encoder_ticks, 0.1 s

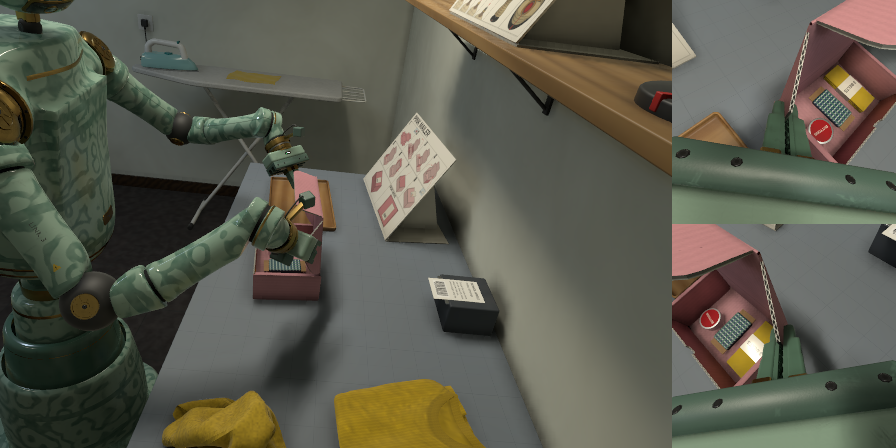R joints 38 22 -20 94 79 -85 -4, 596 -142 150, 49 58 -65, 78 -62 3, 2. L joints 43 32 -32 95 82 -74 -2, 593 145 150, 49 -58 -65, -78 -62 -3, 2. Torso joints 338. Base. Camera 508 -962 695, 14 86 -49, 99 -10 11
2483,2301,1823,3119,2945,1083,1999,2,2534,2409,1686,3127,2977,1209,2028,2,338,0,0,2048

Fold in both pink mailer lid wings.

2425,2266,1821,3212,2770,1094,2173,0,2487,2391,1681,3215,2793,1211,2244,0,339,0,0,2048
